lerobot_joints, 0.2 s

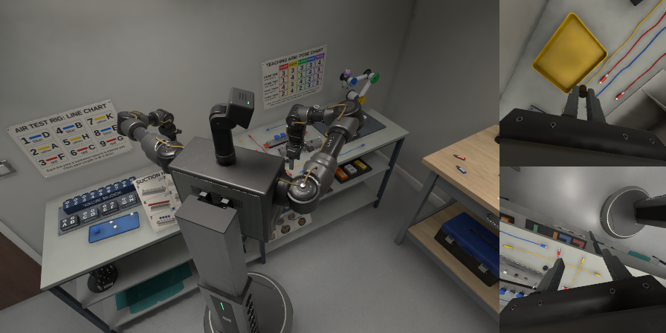R joints 104 14 -111 105 -70 9 -85, 493 -106 256, 0 0 -100, -100 10 0, 71. L joints 89 73 -115 84 -64 2 88, 421 609 133, 0 0 -100, -24 -97 0, 15. Torso joints 889. Base. Camera -528 -395 1248, 64 34 -69, 41 -91 -7
{"right_j1.pos": 104.2, "right_j2.pos": 14.1, "right_j3.pos": -110.9, "right_j4.pos": 104.5, "right_j5.pos": -69.7, "right_j6.pos": 9.1, "right_j7.pos": -85.0, "right_grip.pos": 65, "left_j1.pos": 89.0, "left_j2.pos": 72.9, "left_j3.pos": -114.9, "left_j4.pos": 84.2, "left_j5.pos": -64.2, "left_j6.pos": 2.0, "left_j7.pos": 88.0, "left_grip.pos": 13, "t1.pos": 888.9, "forward.pos": 0.0, "left.pos": 0.0, "turn_left.pos": 0.0}

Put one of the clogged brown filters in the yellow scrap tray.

{"right_j1.pos": 104.2, "right_j2.pos": 14.0, "right_j3.pos": -111.0, "right_j4.pos": 104.3, "right_j5.pos": -69.7, "right_j6.pos": 9.2, "right_j7.pos": -85.1, "right_grip.pos": 65, "left_j1.pos": 85.0, "left_j2.pos": 69.3, "left_j3.pos": -115.6, "left_j4.pos": 75.6, "left_j5.pos": -60.1, "left_j6.pos": 5.2, "left_j7.pos": 84.1, "left_grip.pos": 11, "t1.pos": 888.8, "forward.pos": 0.0, "left.pos": 0.0, "turn_left.pos": 0.0}
